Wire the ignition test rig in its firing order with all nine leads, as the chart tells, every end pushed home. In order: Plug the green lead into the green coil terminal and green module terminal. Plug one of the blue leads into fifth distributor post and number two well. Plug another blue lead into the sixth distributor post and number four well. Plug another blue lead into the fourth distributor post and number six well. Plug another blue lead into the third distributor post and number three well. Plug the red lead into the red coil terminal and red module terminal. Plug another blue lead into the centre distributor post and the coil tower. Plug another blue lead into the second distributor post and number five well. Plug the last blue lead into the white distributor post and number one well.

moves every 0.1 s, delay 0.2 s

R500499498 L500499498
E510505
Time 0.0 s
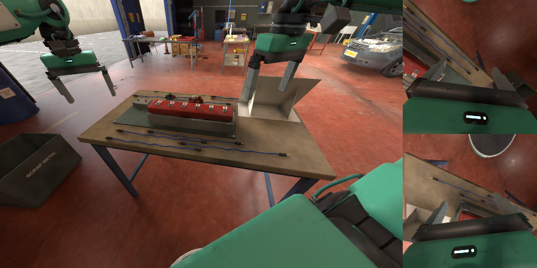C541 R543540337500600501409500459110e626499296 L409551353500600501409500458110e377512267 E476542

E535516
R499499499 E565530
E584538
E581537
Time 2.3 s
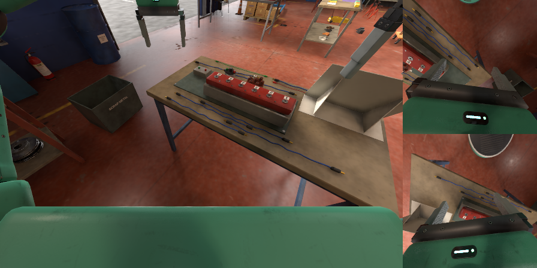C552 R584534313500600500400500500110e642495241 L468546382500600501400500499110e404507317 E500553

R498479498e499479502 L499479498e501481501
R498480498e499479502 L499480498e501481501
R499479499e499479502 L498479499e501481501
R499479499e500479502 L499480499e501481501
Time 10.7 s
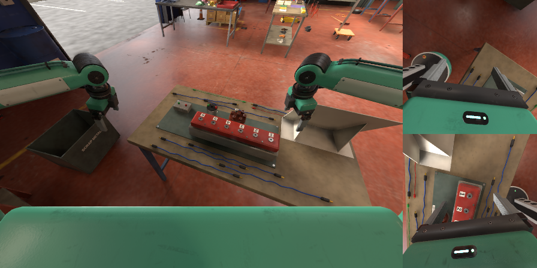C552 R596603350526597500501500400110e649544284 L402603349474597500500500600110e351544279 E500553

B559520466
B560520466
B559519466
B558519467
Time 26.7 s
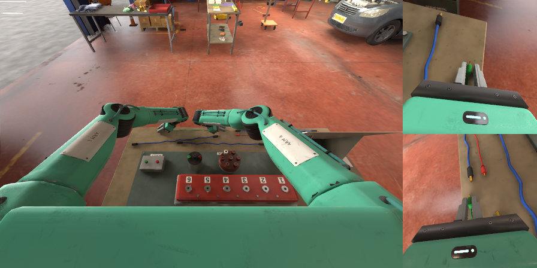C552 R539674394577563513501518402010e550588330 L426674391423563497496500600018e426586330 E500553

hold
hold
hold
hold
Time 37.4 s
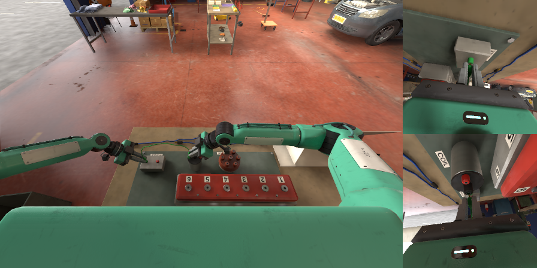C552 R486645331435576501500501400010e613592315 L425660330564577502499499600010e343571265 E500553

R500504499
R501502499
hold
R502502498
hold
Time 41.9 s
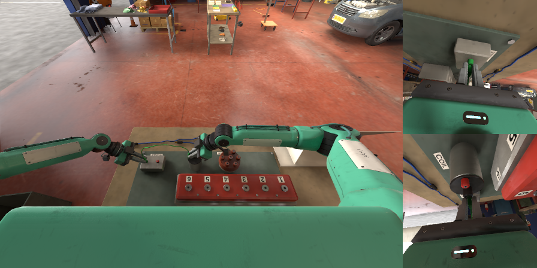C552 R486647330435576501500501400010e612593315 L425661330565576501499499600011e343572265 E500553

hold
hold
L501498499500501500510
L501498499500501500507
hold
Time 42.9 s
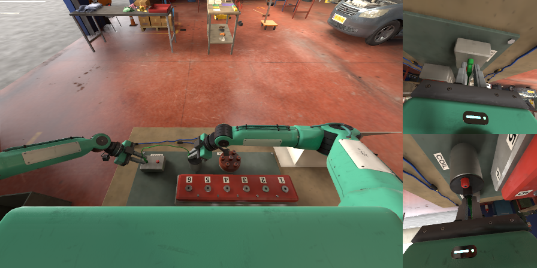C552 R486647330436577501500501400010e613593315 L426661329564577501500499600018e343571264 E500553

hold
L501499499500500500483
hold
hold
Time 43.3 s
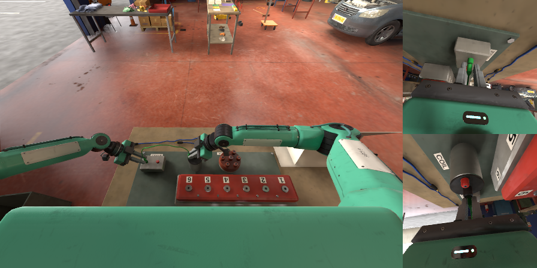C552 R486647330436577501500501400010e613593315 L426660329564577501500499600018e343571264 E500553

hold
hold
hold
L501502499
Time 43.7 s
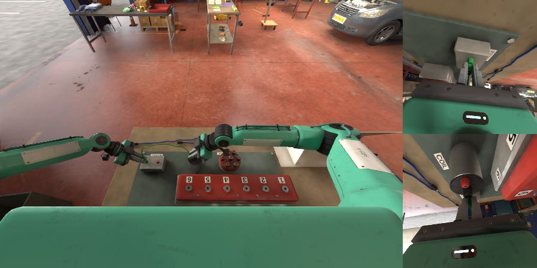C552 R486647330436576501500501400010e613593315 L426660329564576501500499600011e343571264 E500553

L501504499
L501506499
L501507499
hold
hold
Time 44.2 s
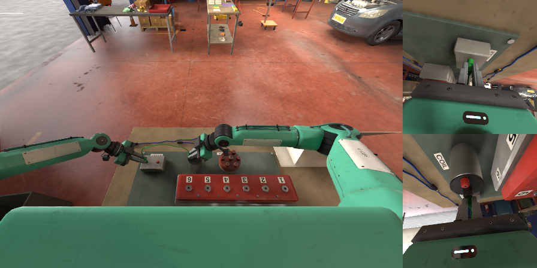C552 R486647330436576501500501400010e613593315 L426661329565576501500499600011e343572264 E500553

L500503499
L500499499
L500498499
hold
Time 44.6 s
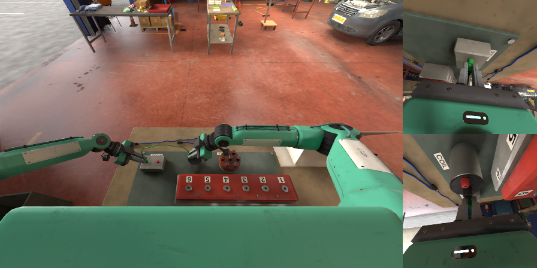C552 R486647330435576501500501400010e612593315 L425661329565576501500499600011e343572264 E500553

hold
R502499498500500499510 L500498499500500501510
R502499498500500500507 L500498499500500501507
hold
R501499499
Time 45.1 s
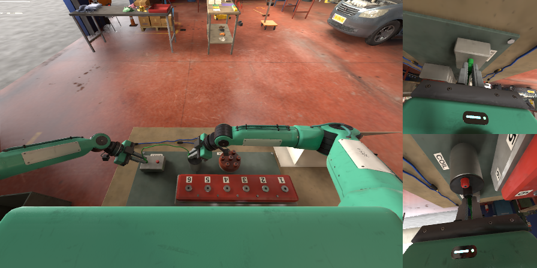C552 R486647330436577501500501400010e612593315 L425661329564577500500499600012e343571264 E500553

R506493500500500499500 L496493500
R516482499 L487482501
R528478501500500496500 L484474510499501504500
R540482506500500490500 L489472524498502510500
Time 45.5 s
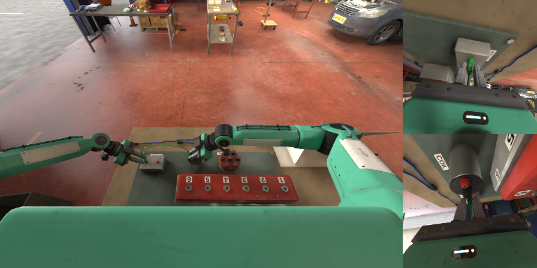C552 R487646330436577501500501400017e613592315 L424660329564577500500499600018e343571263 E500553

R547491512500500485500 L500475540497503515500
R549502516500500481500 L511482550496503519500e523498559
R551509519500500478500 L522487552497503522500
R554512521500500476500e503478504 L530488548498503524500
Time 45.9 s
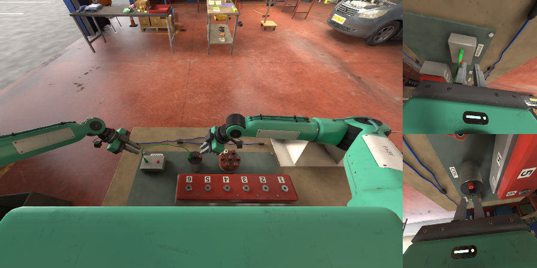C552 R503639333447585501499501400017e622582313 L419648340553584497502502600018e344568269 E500553

R557512520500500475500e500478505 L536490540499502525500
R557511519500500475500e498483505 L540491532500501525500
R558512520500501474500e496486506 L543494527501500525500
R558513520500501474500e494488507 L544498524502500525500
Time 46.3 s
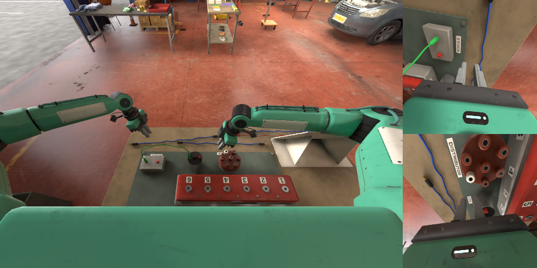C552 R526643341479598501500501400017e625572313 L430643360522597491504508600018e360565297 E500553

R556512520500500475500e491491508 L543502522502501524500
R556511520500500475500e491492508 L541506519502501525500
R554511519500500475527 L536511513502501525527
R553511518499501475500 L531514506502501525500
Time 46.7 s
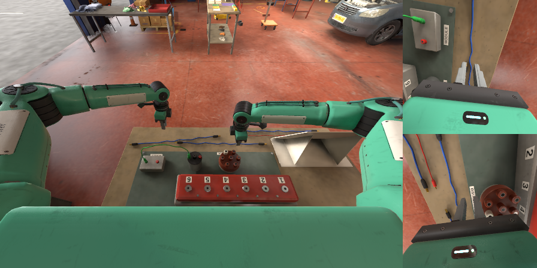C552 R550649351516599501499501400017e623566315 L449643372485599492501508600018e388561322 E500553

R551510517499501475500 L524516496503501524500
R550510516500500475500 L518518486505502523500
R545511514500499478500e484505510 L510520481505502521500
R538513511500500481500e483508510 L504522479504502519500
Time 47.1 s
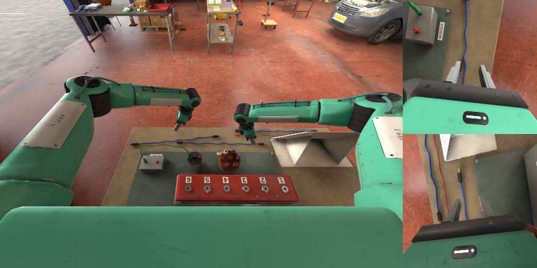C552 R576654360554584499498500400044e617566318 L463649375445584495500505600045e424566333 E500553

R528515508500500485500 L498522483503501514500
R520518505500500489500 L495522488502501510500
R511515502500499493500 L494516493501501506500e514512498
L497508496
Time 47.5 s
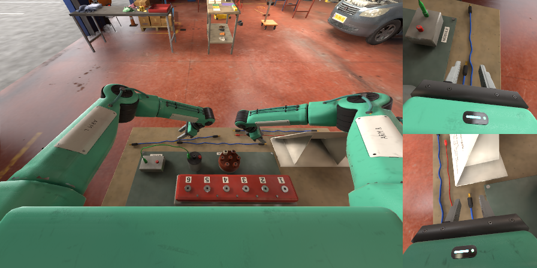C552 R591660364572569498498500400044e613568321 L465658368427568501501500600045e434572334 E500553

L499500499501500500500
hold
L499499499
hold
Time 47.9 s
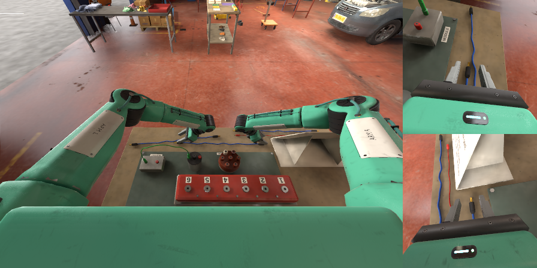C552 R594664365577564499499500400044e611571321 L464663367423564502502499600045e437575333 E500553

hold
R498499500 L498500499
L497500499
R498499499 L498500499
hold
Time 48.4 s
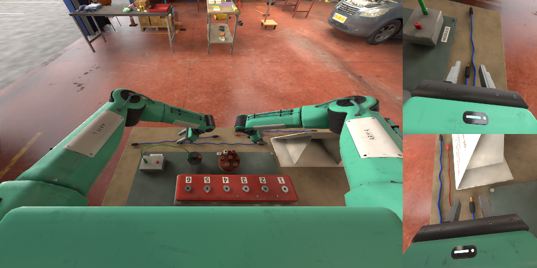C552 R594664365576564499499500400044e611571321 L464663367423564502502499600045e437575333 E500553

hold
R499510498501501500477 L498510499499500500476
R499520498 L497521499
R499521499 L498522499
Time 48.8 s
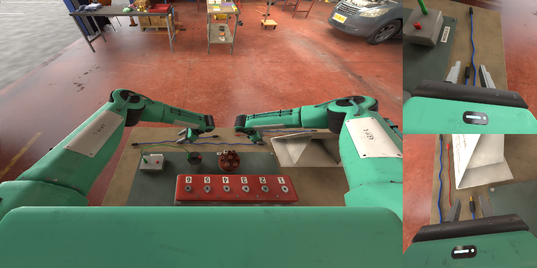C552 R594664365576564499499500400044e611571322 L464663367423564502502499600045e437575333 E500553

R499516500 L499517499
R498513499 L499514498
R499510498 L499510499
L499505499
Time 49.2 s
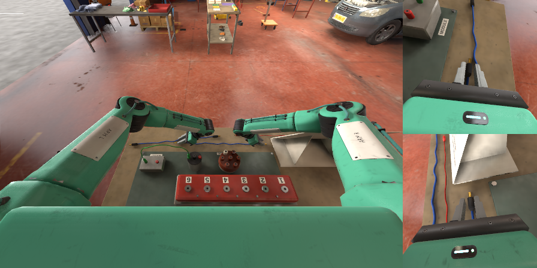C552 R594673365577564499498501400021e608577322 L463672367423564501502500600021e439582331 E500553

R500502499
hold
R500502499500500500479 L499501499500501500480
hold
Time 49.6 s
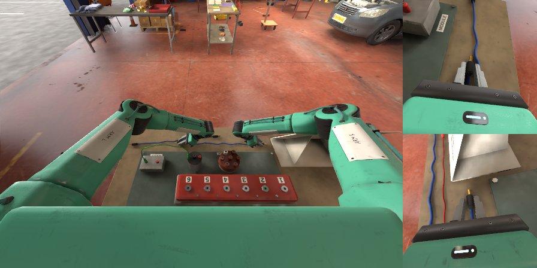C552 R593675366577564499498501400021e607579323 L463675367423564502502499600020e441584331 E500553

hold
hold
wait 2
R500489499500499504500e508488499 L500489500499500496500
R500476498500498508500 L502477501499501492500
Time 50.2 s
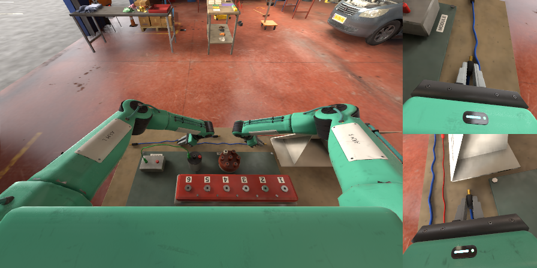C552 R593675366577564499498501400014e607579323 L463675367423563502503499600014e441584331 E500553

R502465494499497513500 L509471503498503487500e478472506
R503462488498496518500 L516474504497505482500e480475505
R504461483498494521500 L524477506495506480500
R505463479497492523500 L528481507493507479500
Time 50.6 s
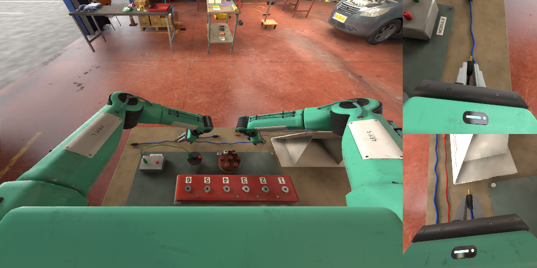C552 R594666364569572501501500400014e616570318 L465667368431572503505501600014e434576332 E500553

R504467476496491522500 L530483505493508479500
R501469474496491521500 L530483502493509479500
R496471472496491521500 L527483497493510479500
R492473470496492520500 L524482491493510480500
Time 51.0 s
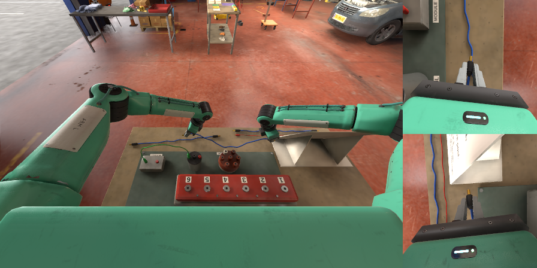C552 R596651356541591504513498401014e637559301 L477658371456590502517506598014e425569333 E500553

R489477469496492518500 L522480486493511480500e481498497
R486480470495491517500 L521480482493513481500e483499497
R482483471494490517500 L521480479493514482500
R479486471494490516500 L522481476492514483500
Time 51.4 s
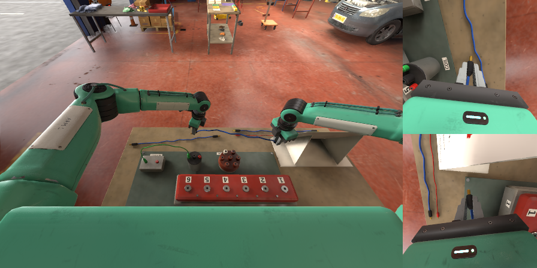C552 R593640344513599502527498404014e651556282 L489650368485599497535508593014e417568332 E500553

R475488472493489515500 L523482474491515484500
R472490471491488514500e502499498 L524483471491516484500
R471493472490488513500e499500504 L526485468491516486500
R470494471490488512500e498501508 L528486466491517487500
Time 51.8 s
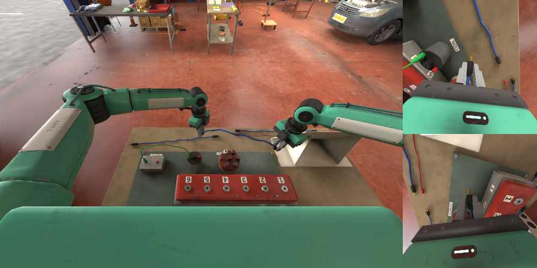C552 R584633331489599493542498409014e655556272 L499642359509598485557507582014e411570331 E500553

R472495466490488512500e498503505 L530488463490519489500
R475495461491489512500e500503500 L531490460490520490500
R481494455492491512500 L532492458490519491500
R487494451492493512500 L531494457489518492500e529516501
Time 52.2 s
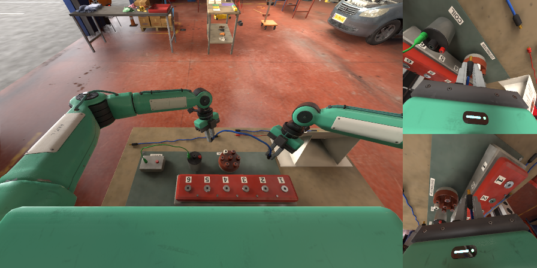C552 R572631318474593475559495420014e655556273 L512636344522592467578504562014e414575330 E500553

R492497454493495512500 L526499462490516493500e529515500
R496502462495497510500 L519506470492514495500
R498510474496498508500 L512513480493510497500
R499515484496498506500 L506516488494507498500
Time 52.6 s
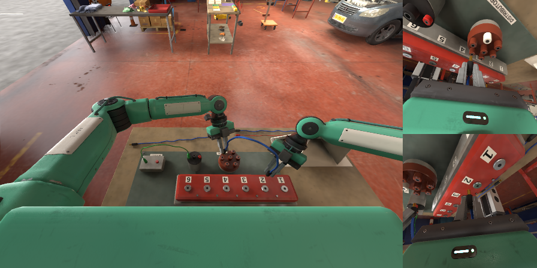C552 R566630296460582460569499428014e658558262 L527635325520582446593501536014e428584331 E500553

R499510492 L502511494
L499503498499501499500
hold
R499499499500500500500
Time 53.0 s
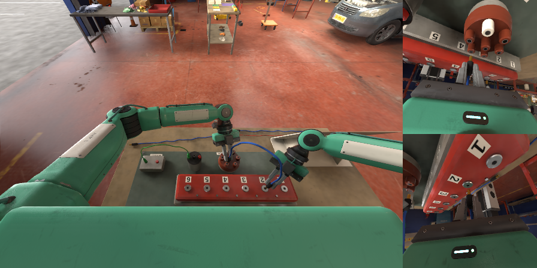C552 R566635290455577455571500429014e659560261 L530640321517577439596500527014e431589329 E500553

hold
hold
R499499499
R499502499 L499502499
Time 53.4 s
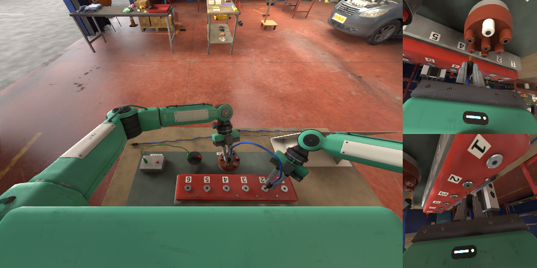C552 R566635290455577455571500429014e659560261 L530640321517577438596500527014e432589330 E500553

R500506499500499500500 L499506500
R500509500 L499509500
R499509500 L499509500
R499509499 L498508499501500501500
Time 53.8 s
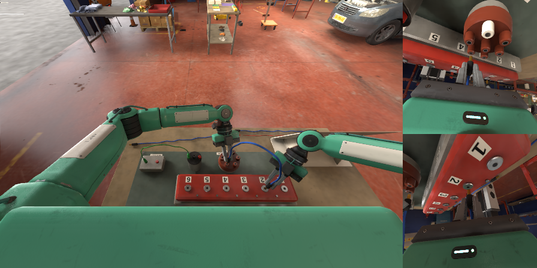C552 R566636291455577455571500430014e659560262 L530642321517577438596500527014e432590329 E500553

R499509499 L499509499
R499506499 L499510499
L499510499501499500500
hold
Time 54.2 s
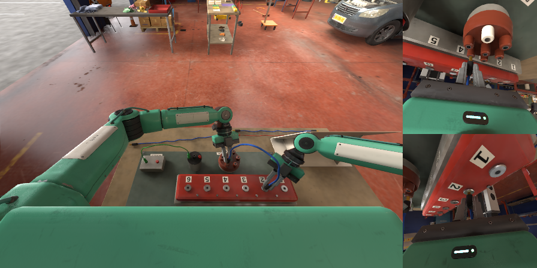C552 R566640291455577455571501430014e658561264 L530644322517577438596500526014e433591329 E500553

hold
L499506499
L500500499
R499499499 L499494500e501493503
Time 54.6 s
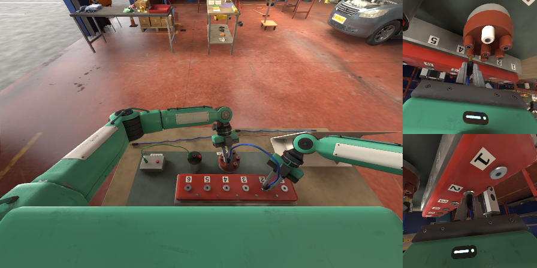C552 R566641291455577455571500430014e658561264 L530645322517576437596500527014e433592329 E500553

L499494501
L500496501
L501498500
L501499499
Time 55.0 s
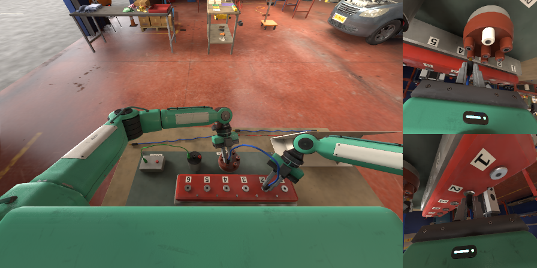C552 R566641291455577455571500430014e658561263 L530645321517577438596501527014e432590329 E500553

L500499498
L498499498
L497499499
L498499501
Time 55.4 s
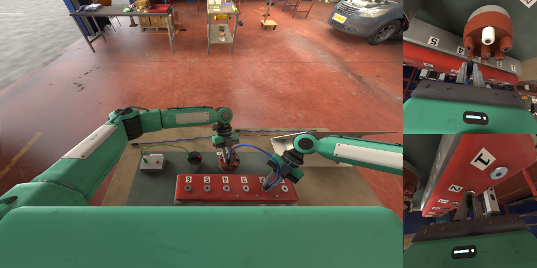C552 R566641291455577455571500430014e658561263 L530645321517577439596501527014e432590329 E500553

L499500501
L500503500
L500506500
L500505500
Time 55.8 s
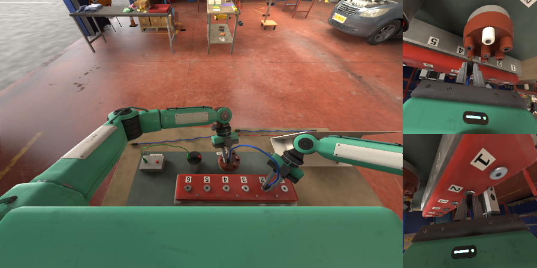C552 R566641291455577455571500430014e658561263 L529645321517577438596500527014e432590329 E500553

hold
hold
hold
R499503499 L499504499
